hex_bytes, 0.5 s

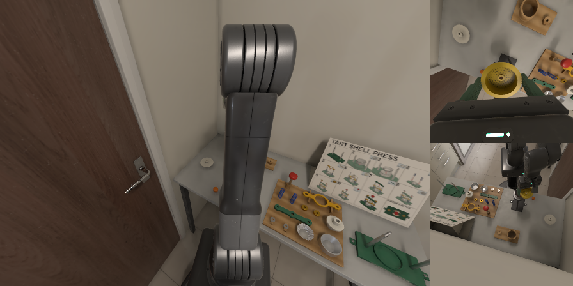R 129 478 570, 0 100 1, 100 0 -7, 84. Base. Camera 760, 0 63 77, 100 0 0

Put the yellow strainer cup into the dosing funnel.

51E89E89980080080058E800800800
